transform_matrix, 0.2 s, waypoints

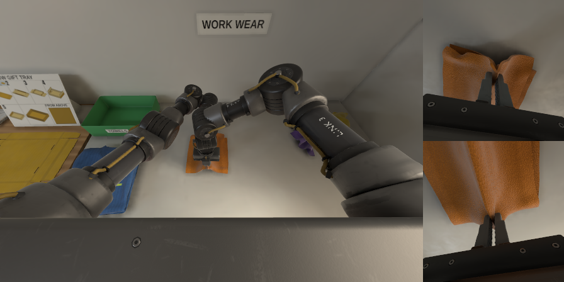R 415 20 72, 0 0 -100, -4 -100 0, 7. L 605 11 71, 0 0 -100, -5 -100 0, 8. Base. Head 0 56. Camera 122 0 703, 56 0 -83, 0 -100 0
right matrix: 0.999 -0.040 -0.001 0.415 -0.040 -0.999 -0.003 0.020 -0.001 0.003 -1.000 0.072; gripper: 0.007
left matrix: 0.999 -0.052 0.004 0.605 -0.052 -0.999 -0.001 0.011 0.004 0.001 -1.000 0.071; gripper: 0.008
base: 0.000 0.000 0.000
head: -0.001 0.977

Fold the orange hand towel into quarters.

right matrix: 0.999 -0.049 -0.002 0.414 -0.049 -0.999 -0.005 0.021 -0.002 0.005 -1.000 0.104; gripper: 0.006
left matrix: 0.999 -0.042 -0.001 0.605 -0.042 -0.999 0.001 0.010 -0.001 -0.001 -1.000 0.105; gripper: 0.004
base: 0.001 0.000 0.000
